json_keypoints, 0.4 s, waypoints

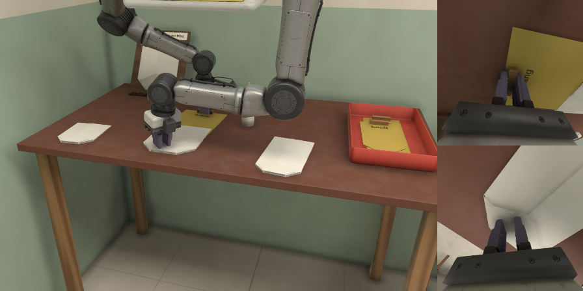R 51 141 23, 13 16 -98, 79 -61 1, 19. L 358 99 17, -1 0 -100, -100 9 1, 13. Base. Camera -931 -306 516, 87 24 -43, 26 -96 0
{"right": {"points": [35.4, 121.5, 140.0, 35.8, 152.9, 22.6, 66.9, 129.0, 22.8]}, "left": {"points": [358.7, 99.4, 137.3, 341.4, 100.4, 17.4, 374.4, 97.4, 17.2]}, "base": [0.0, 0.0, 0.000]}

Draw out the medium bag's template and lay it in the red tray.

{"right": {"points": [19.8, 120.4, 134.0, 20.1, 151.7, 16.5, 51.4, 127.7, 16.8]}, "left": {"points": [446.7, 95.6, 137.9, 436.5, 96.2, 17.9, 456.4, 94.3, 17.8]}}
